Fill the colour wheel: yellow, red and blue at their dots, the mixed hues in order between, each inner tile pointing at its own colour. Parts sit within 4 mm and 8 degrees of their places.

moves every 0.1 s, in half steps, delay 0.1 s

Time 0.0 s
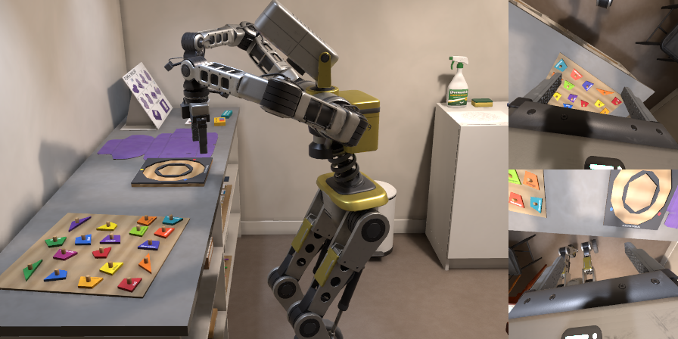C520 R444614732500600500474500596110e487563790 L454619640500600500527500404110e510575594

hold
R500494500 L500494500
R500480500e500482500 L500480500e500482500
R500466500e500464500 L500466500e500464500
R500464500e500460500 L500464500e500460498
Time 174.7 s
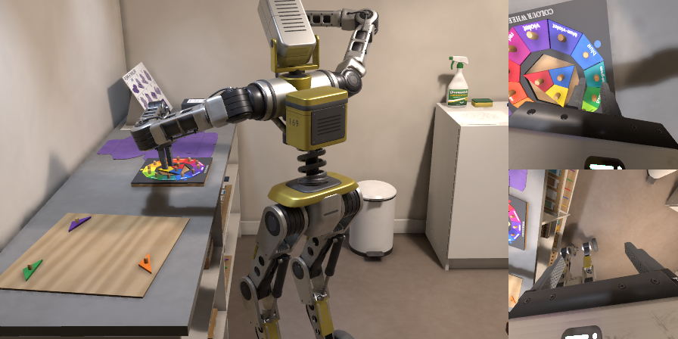C520 R528606817500600500583500556110e597556795 L410677754511599496461500408028e408624688

L472500385500440502500
L474500383500442502500
L478500384500442502500
L480500384500442502500
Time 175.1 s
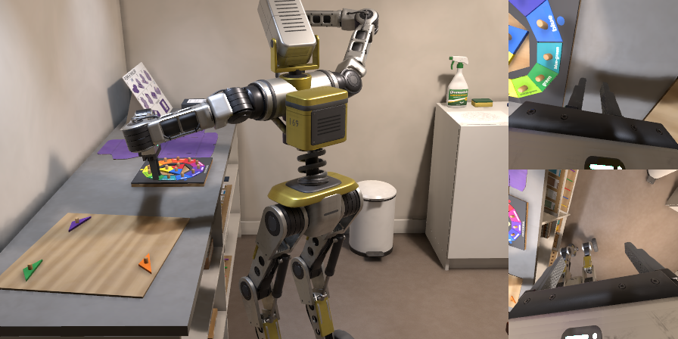C520 R528606817500600500583500556110e597556795 L404677729510600501505500400028e408617661

L485500382500442502500
L487500380498442502500
L491500379498442502500
L495500379498442502500
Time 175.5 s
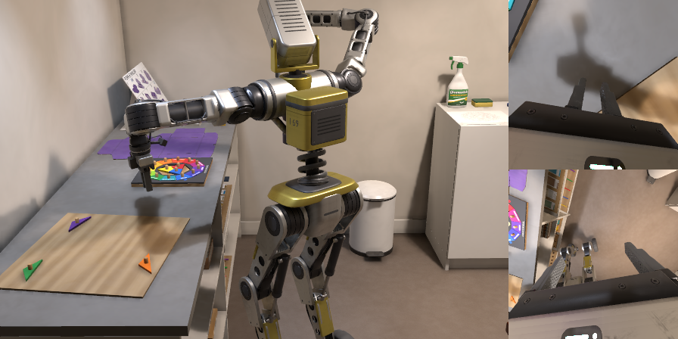C520 R528606817500600500583500556110e597556795 L401677702507600504548500412028e417597639

L497500379498442502500
L501500380498442502500e562430463
L505500380498442502500e561442467
L509500380498442500500e558450475
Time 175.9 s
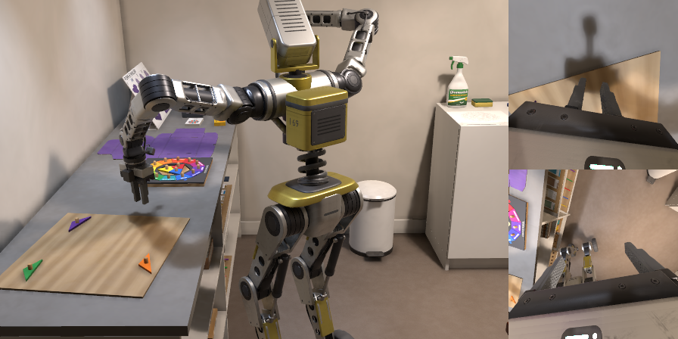C520 R528607817500600500583500556110e597556795 L401677679504600505578500438028e430578628

L511500380496442500500e554458481
L515500381496442500500e554466481
L519500381496442500500e552474481
L523500382496442500500
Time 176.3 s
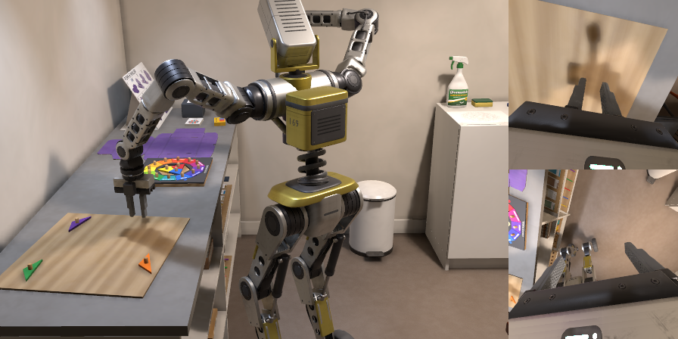C520 R528606817500600500583500556110e597555795 L403677652501600504598500479028e443568623

L527502382496442500500
L529504382496442500500
L530506388498444500500
L531508396498446500500
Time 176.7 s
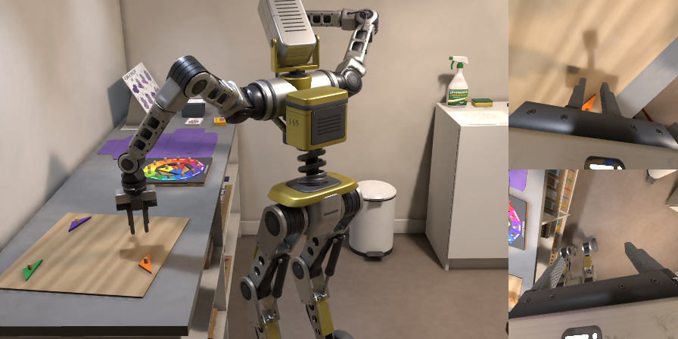C520 R528606817500600500583500556110e597555795 L409678625500600502597500524028e453566619

L530512410496452498500
L525518428496462498500
L519520449498474498500
L511516471498484500500
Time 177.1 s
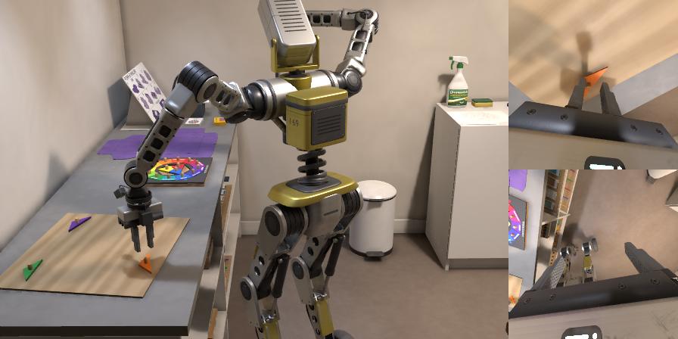C520 R528606817500600500583500556110e597555795 L416681604500600500580500560028e459568616

L505510486498492500500
hold
L500502500
L500500500500500500500
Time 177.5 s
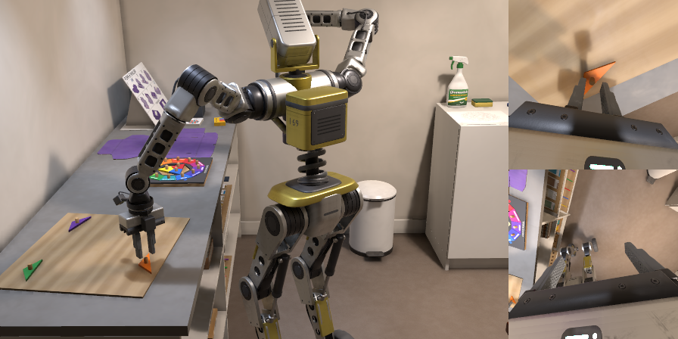C520 R528606817500600500583500556110e597555795 L417683601500600500577500564028e458570615

L500500500
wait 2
L500510498
L500520498
L500522498
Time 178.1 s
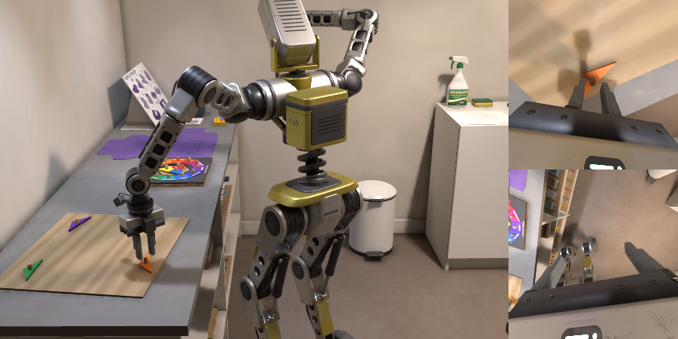C520 R528606817500600500583500556110e597555795 L417684601500600500577500564028e458571615

L500520498e499518494
L500512498
L500506500500500500472
hold
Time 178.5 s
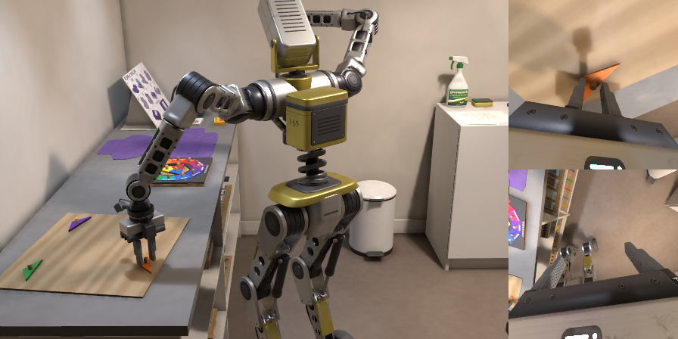C520 R528606817500600500583500556110e597556795 L417688600500600500577500564028e457574613

hold
hold
L500496500
L500480500
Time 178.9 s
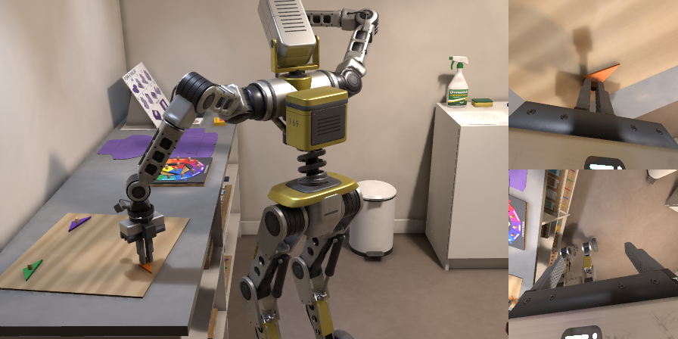C520 R528606817500600500583500556110e597556795 L417688601500600500577500564011e457575613

L500462502
L499456506500504500500
L495458514500508500500
L489468535500518500500
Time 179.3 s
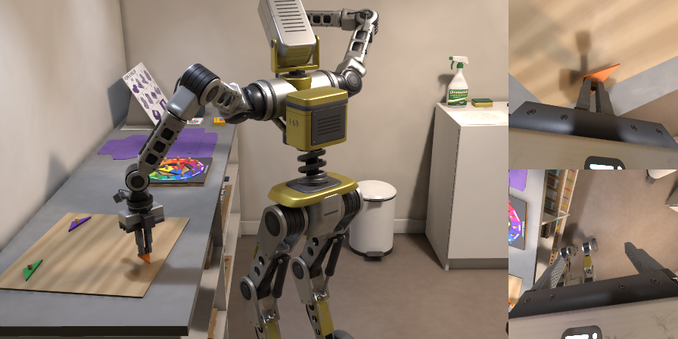C520 R528606817500600500583500556110e597556795 L417680602500600500578500562011e460570615

L481480558500530500500
L472490584500538500500
L469496604502544500500
L468500614502546500500
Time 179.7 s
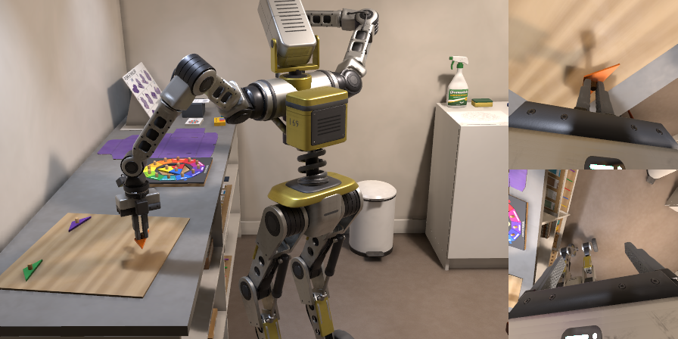C520 R528606817500600500583500556110e597556795 L412676617500600500591500542011e457564619

L469500618500546500500e449496526
L471500620500544500500
L473500620502542500500
L477502622502540500500
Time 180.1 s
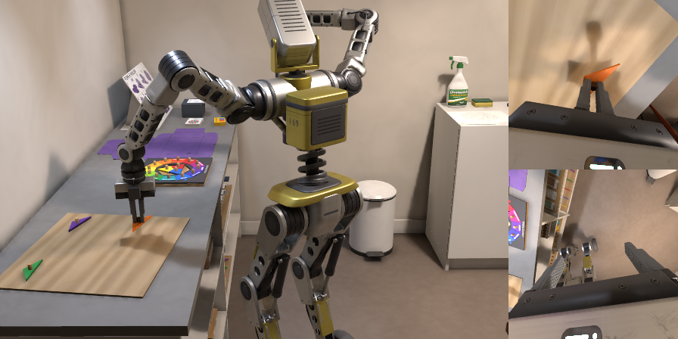C520 R528606817500600500583500556110e597555795 L405676643500600500600500508011e446563625

L479500623500540500500
L481500623500536500500
L483500623502532500500e446552517
L487500623502532500500e446566515
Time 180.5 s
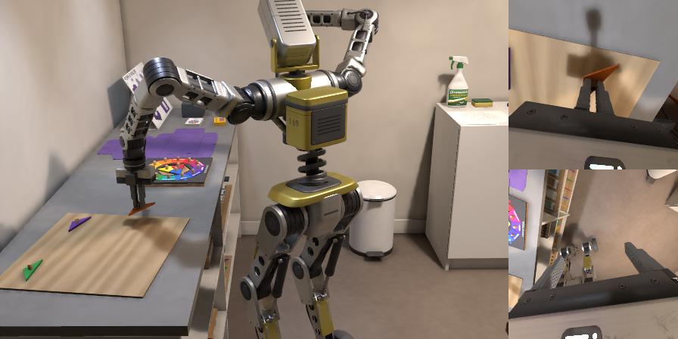C520 R528606817500600500583500556110e597555795 L401676670500600500598499478011e433568631

L487498623500530500500
L491500624500526500500
L493500624502522502500
L497500624502520502500
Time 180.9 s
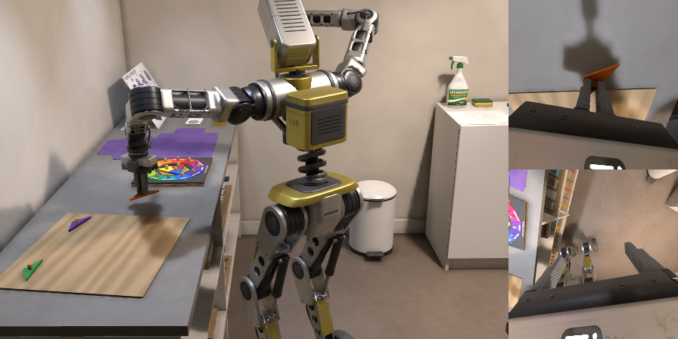C520 R528606817500600500583500556110e597556795 L398676698501600500591499458011e420586636

L499500624500518500500
L501500625500516500500
L507500625500514500500e478604608
L511500625500512500500e485576619
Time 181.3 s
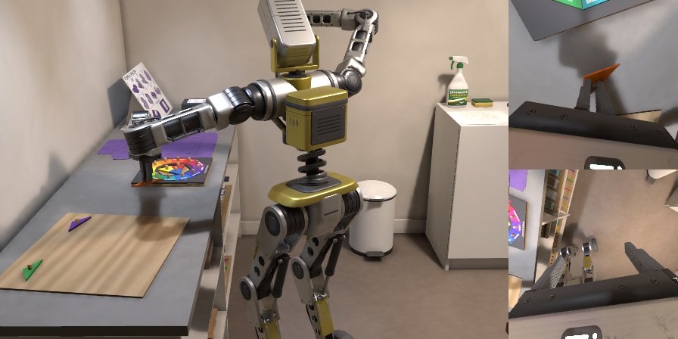C520 R528606817500600500583500556110e597556795 L398676722500600500585500448011e411616652

L511500625500510502500e495560624
L515502624
L517500624502504500500
L519500622
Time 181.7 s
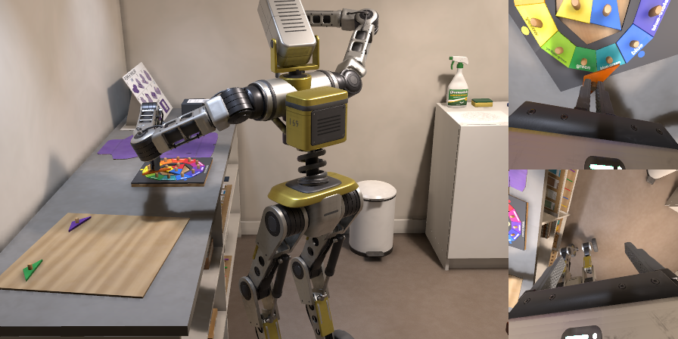C520 R528606817500600500583500556110e597556795 L401676753500600499581499442011e410630679

L521500620
L520502612
L519504598
L515506574
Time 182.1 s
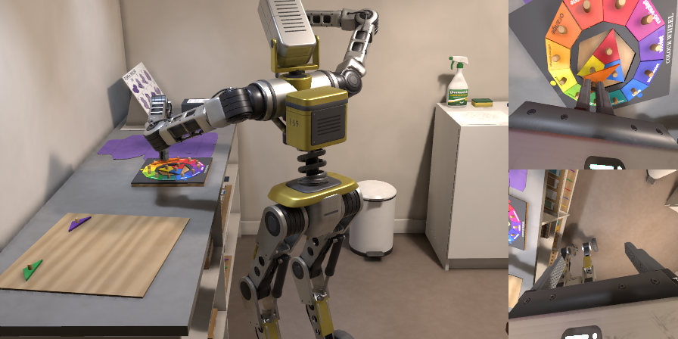C520 R528606817500600500583500556110e597556795 L405676779500600499581499441011e415630706

L511510551
L505520529
L503526512
L502526504
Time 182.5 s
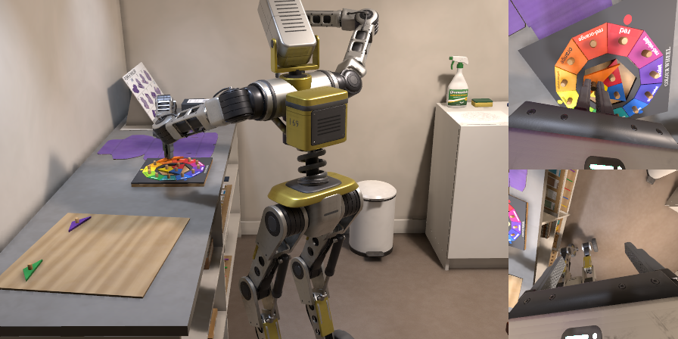C520 R528606817500600500583500556110e597556795 L407679789500600500581500441011e421628718

L500524500
L500514500
hold
hold
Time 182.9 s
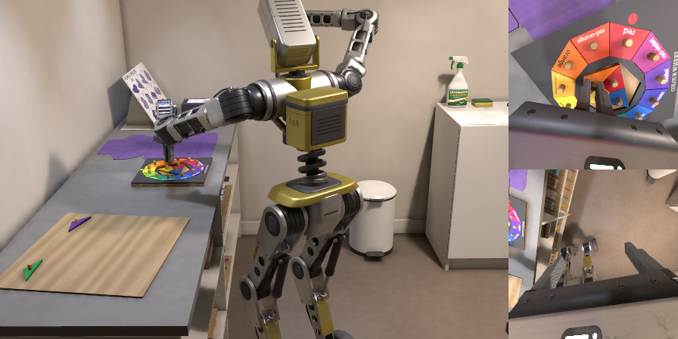C520 R528606817500600500583500556110e597556795 L407683789500600500581500441011e422630718

L500500500
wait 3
L500504500
L500508500
L500512498
L500514498
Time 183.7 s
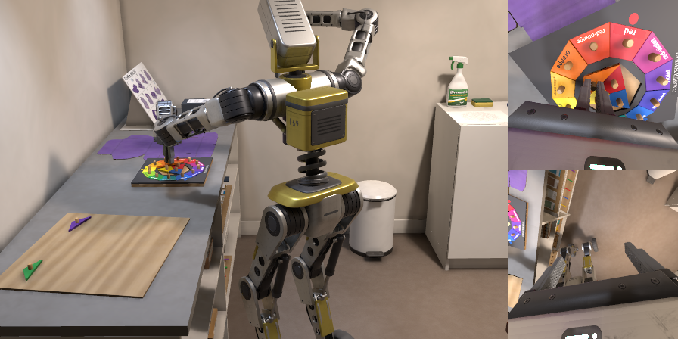C520 R528606817500600500583500556110e597556795 L407684789500600500581500441011e422630718

L500510500
L500506502
hold
hold
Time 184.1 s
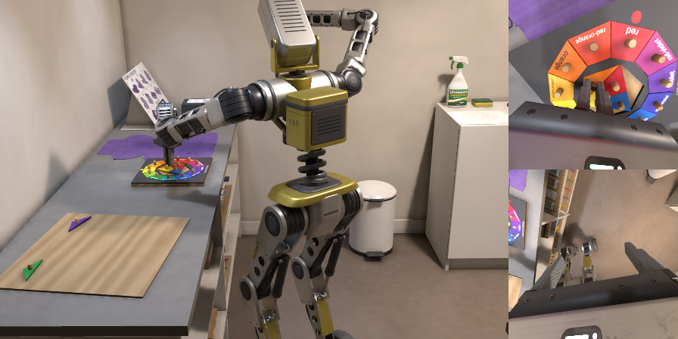C520 R528606817500600500583500556110e597556795 L407686789500600500581500441011e422631718

hold
L500500500500500500517
hold
hold
hold
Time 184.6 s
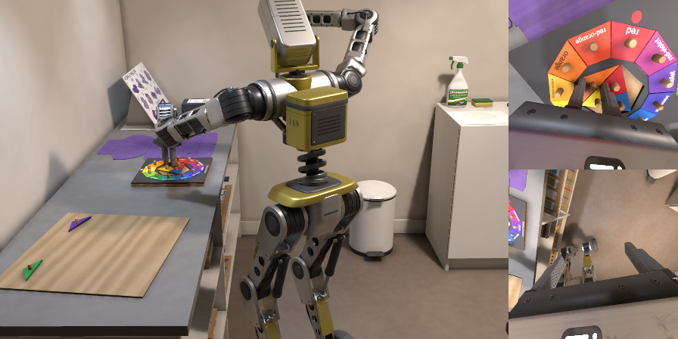C520 R528606817500600500583500556110e597556795 L407686789500600500581500441028e422631718

L500490500
L500474500
L498464496
L495464489
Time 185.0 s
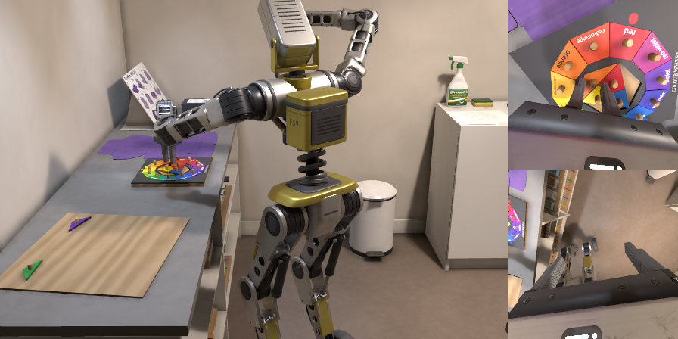C520 R528606817500600500583500556110e597556795 L407683789500600500581500441028e422630718

L488472475
L478484454
L468494431
L460498414e471512419
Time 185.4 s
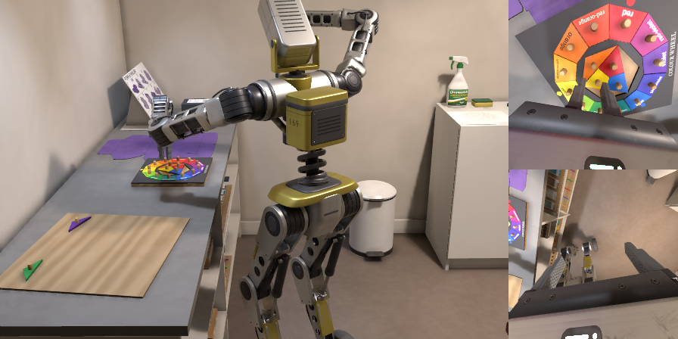C520 R528606817500600500583500556110e597556795 L404677781500600500581500441028e418629712

L455498402500498500500
L451500395500496500500
L449500393500492498500
L449502393498486498500
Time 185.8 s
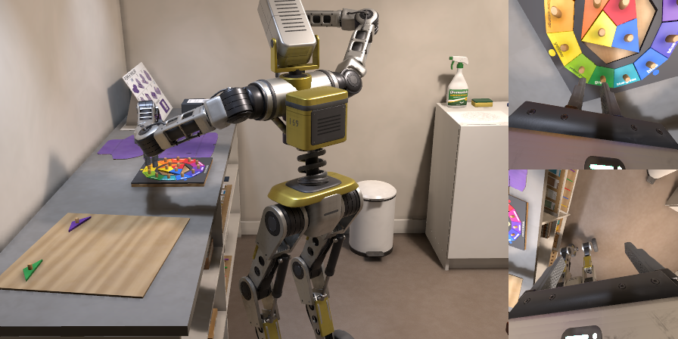C520 R528606817500600500583500556110e597556795 L393677759500600501582501443028e411630692

L449502393498480500500
L449500393500476500500
L450500391500472500500
L450500391500468500500
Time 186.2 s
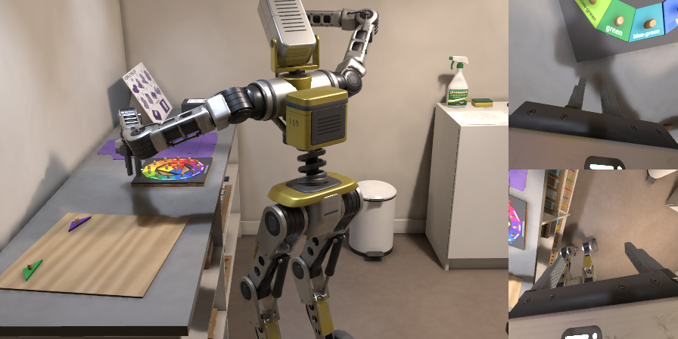C520 R528606817500600500583500556110e597556795 L382677735500600501590500457028e409625670

L451500393498462500500
L449500393498456500500
L449500393500452500500
L449500393500448500500
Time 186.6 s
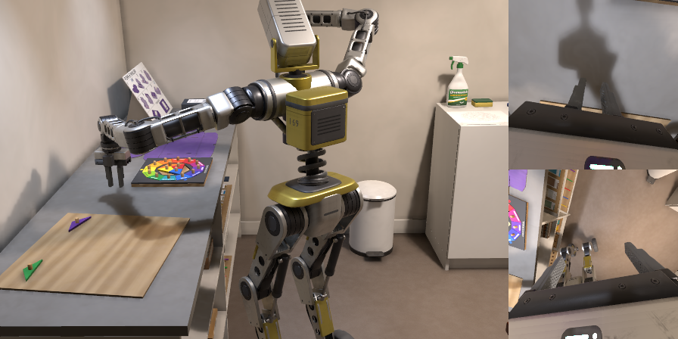C520 R528606817500600500583500556110e597556795 L371677711500600500599500487028e411616653

L449502393500444500500
L449504393500440500500
L451506395500438500500
L455508402500440500500
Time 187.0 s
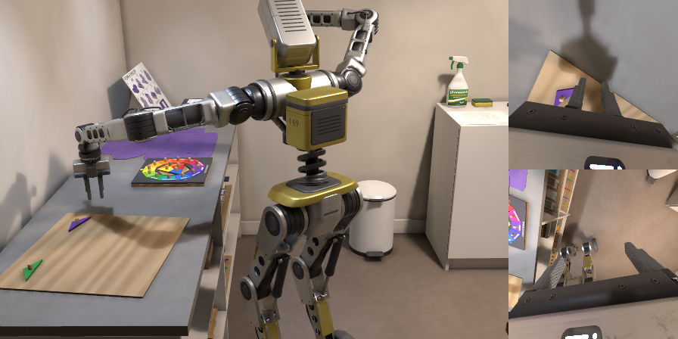C520 R528606817500600500583500556110e597556795 L360678687500600500595500531028e414605644

L461514416498448500500
L470518433498458500500
L478520454500470500500
L486518473500482500500
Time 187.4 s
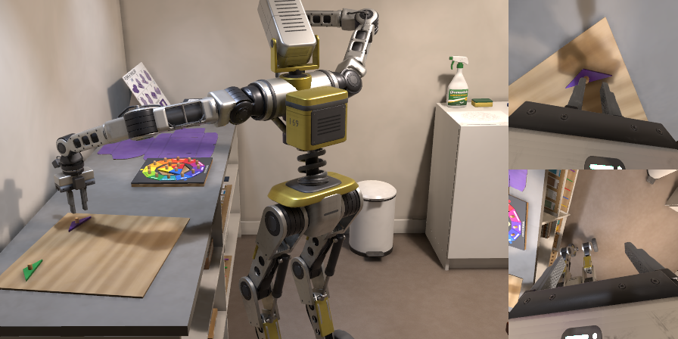C520 R528606817500600500583500556110e597556795 L352681670500600500577500563028e414602642

L495512486498492500500
hold
L500502500500500500500
hold
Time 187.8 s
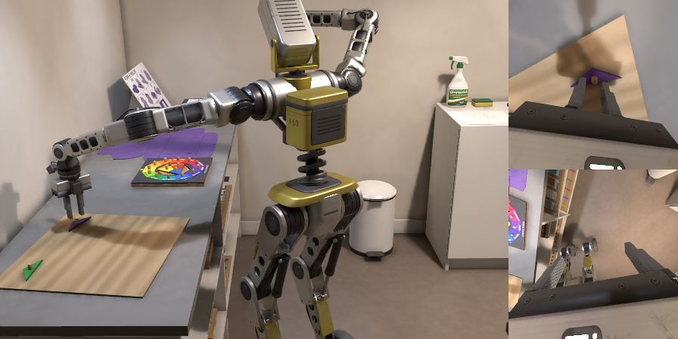C520 R528606817500600500583500556110e597555795 L350683667500600500573500568028e414604643

hold
hold
L500508502
L500520504
L500524504
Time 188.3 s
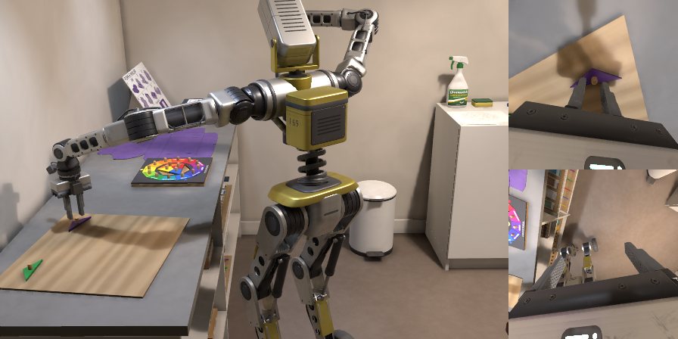C520 R528606817500600500583500556110e597555795 L350683667500600500573500568028e414605643

L500518502
L500512500
L500506500500500500472
L500502500
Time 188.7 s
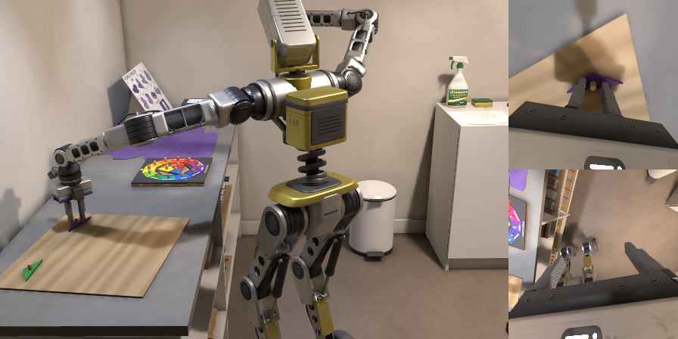C520 R528606817500600500583500556110e597555795 L350688668500600500573500568028e414608644

hold
hold
L500498500
L500480500
L500462500
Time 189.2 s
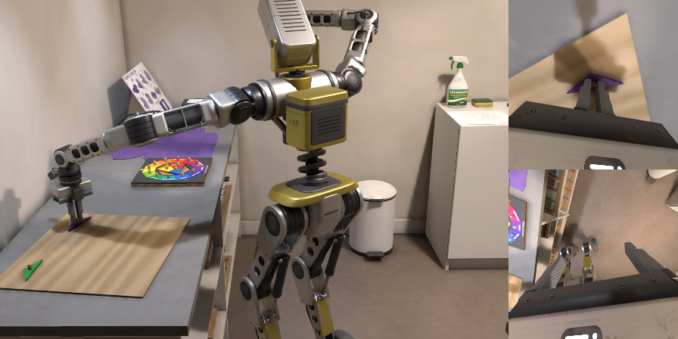C520 R528606817500600500583500556110e597555795 L350688668500600500573500568011e414608644

L504454504500506500500
L509456511500514500500
L518468528500526500500
L530480547500540500500
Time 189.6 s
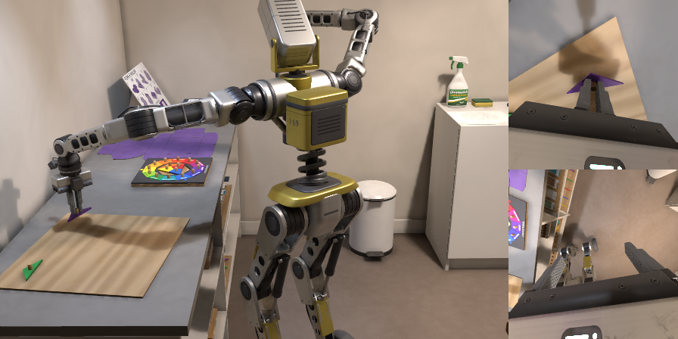C520 R528606817500600500583500556110e597555795 L351679669500600500577500564011e414602642

L542490566500552500500
L553496579500560500500
L558500588500564500500
L558500592502564498500
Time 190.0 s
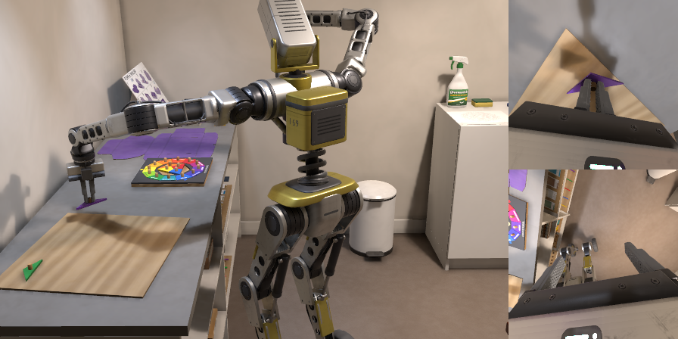C520 R528606817500600500583500556110e597555795 L360676683500600500595501531011e415599641

L560500592500564498500
L560500592500564500500
L560500592500562500500
L562500592500562498500
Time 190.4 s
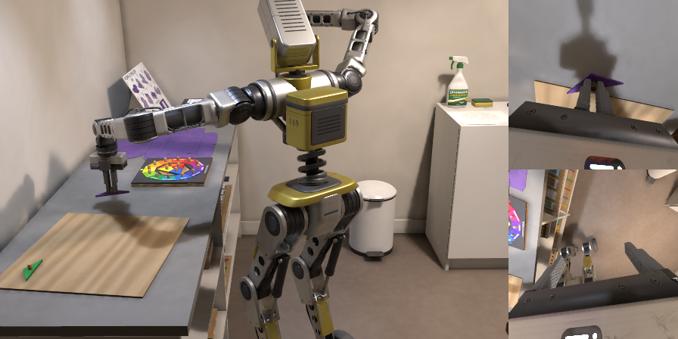C520 R528606817500600500583500556110e597555795 L374676703500600500598500481011e413606645

L560500592500564500500
L560500592502564500500
L562500592500562500500
L562500592500562500500
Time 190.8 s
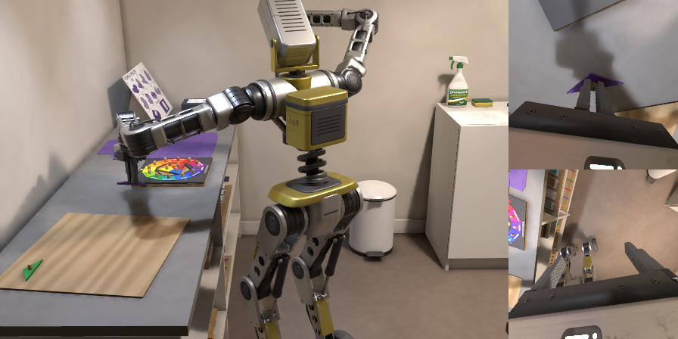C520 R528606817500600500583500556110e597555795 L387676724500600500578500437011e411619655

L560500592500564500500
L560502592500564500500
L560500592500564498500
L560500592500562498500
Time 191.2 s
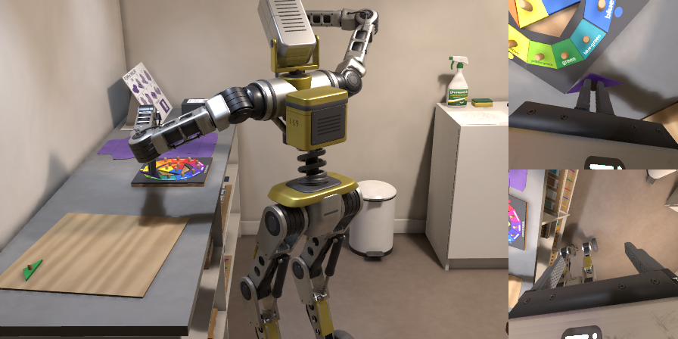C520 R528606817500600500583500556110e597555795 L401676744500600500538500408011e410629673

L560500592502562500500
L560500590502564500500
L555500583500560500500
L548502573500554500500
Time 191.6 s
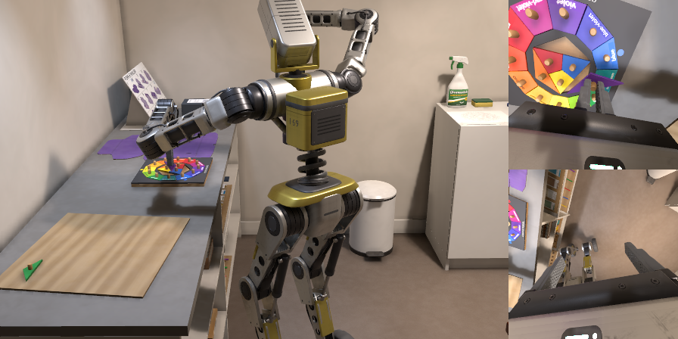C520 R528606817500600500583500556110e597555795 L413676762500600500497500400011e412632694

L537506556502542500500
L525510538502532500500
L514518521500520500500
L507524511500508500500
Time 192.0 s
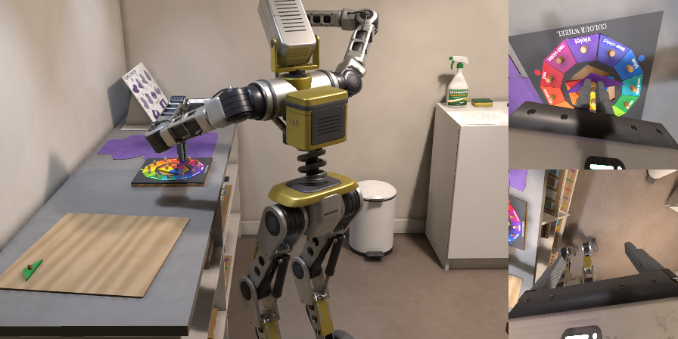C520 R528606817500600500583500556110e597555795 L423677777500600500457500410011e416632706

L502526502
L500522500
L500512500
L500504500
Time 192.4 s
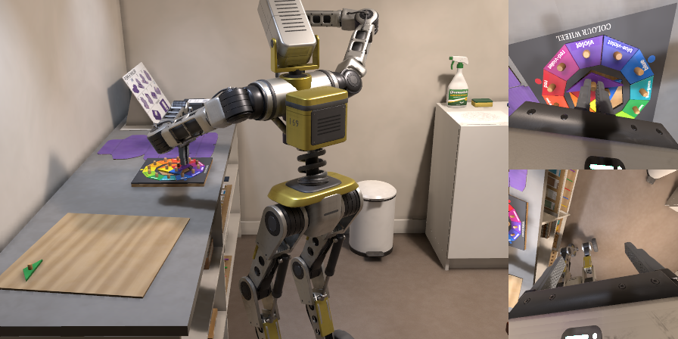C520 R528606817500600500583500556110e597555795 L424683779500600500454500411011e418633707

hold
hold
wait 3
L500500500500496500500
L500502500500494500500
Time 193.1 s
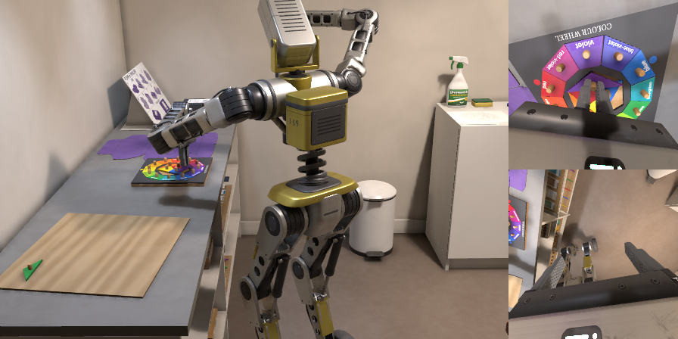C520 R528606817500600500583500556110e597555795 L424683779500600500454500411011e418634707

L500504500500492500500
L500506500500492500500
L500510500
L500514500
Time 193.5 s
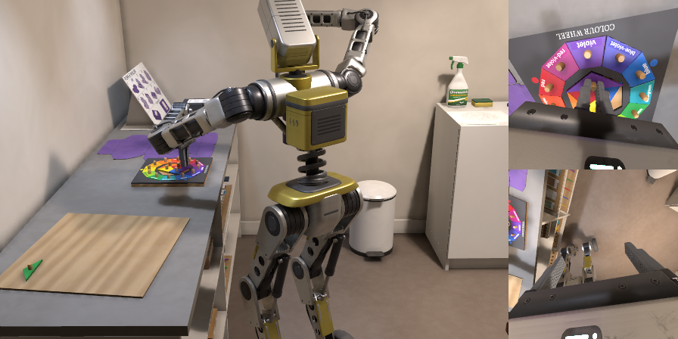C520 R528606817500600500583500556110e597555795 L424684779500600500459500409011e418634707

L500512500
L500506500
hold
hold
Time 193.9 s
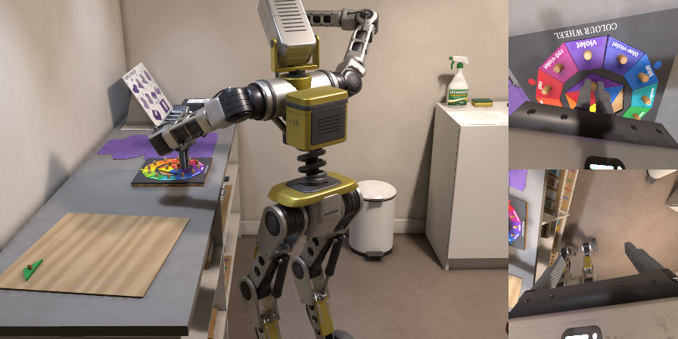C520 R528606817500600500583500556110e597555795 L423686779500600500460500409011e418635707

L500502498500500500517
hold
hold
hold
L500490500
